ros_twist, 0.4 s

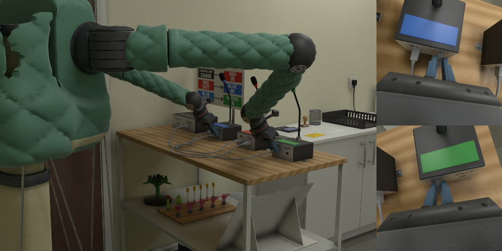R 880 -341 43, 59 -18 -78, -30 -95 0, 14. L 997 43 44, 59 -19 -78, -30 -95 0, 14. Base. Camera -907 -1302 529, 77 61 -19, 62 -78 0

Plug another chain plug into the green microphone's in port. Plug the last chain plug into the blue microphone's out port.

right_twist: {linear: {x: -0.001, y: 0.002, z: 0.005}, angular: {x: 0.01, y: 0.00, z: 0.00}}
right_gripper: {position: 0.027}
left_twist: {linear: {x: -0.001, y: -0.001, z: 0.004}, angular: {x: 0.00, y: 0.00, z: 0.00}}
left_gripper: {position: 0.025}
cmd_vel: {linear: {x: 0.000, y: 0.000}, angular: {z: 0.000}}
